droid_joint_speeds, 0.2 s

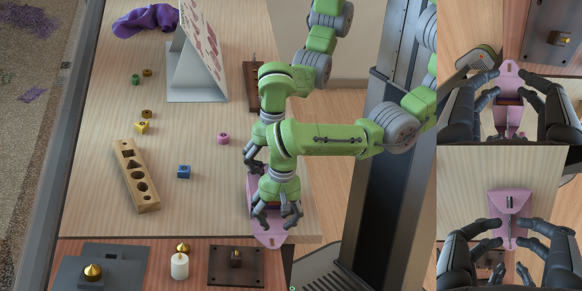R joints -30 -27 71 73 117 152 -2, 396 -10 103, 3 4 -100, -85 52 -1, 20, tips 18 -18 130, 18 19 130, -18 18 130, -18 -19 131. L joints -6 -16 75 49 130 145 -80, 479 126 83, -8 -12 -99, 86 -52 0, 30, tips 18 22 146, 18 -24 146, -18 -23 147, -18 24 146. Torso joints 706. Base. Camera 1355 1088 1175, -49 -66 -57, -82 57 3

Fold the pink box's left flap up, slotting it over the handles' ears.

[0.00, -0.02, -0.08, 0.01, 0.19, -0.23, 0.19, 0.89, 0.000, 0.007, 0.000, 0.000, -0.016, 0.000, 0.000, -0.016, 0.000, 0.000, 0.016, 0.000, 0.00, 0.00, 0.00, 0.00, 0.00, 0.00, 0.00, 0.81, 0.000, 0.000, 0.000, 0.000, 0.000, 0.000, 0.000, 0.012, -0.002, 0.000, 0.000, 0.000, 0.000, 0.000, 0.000, 0.00]
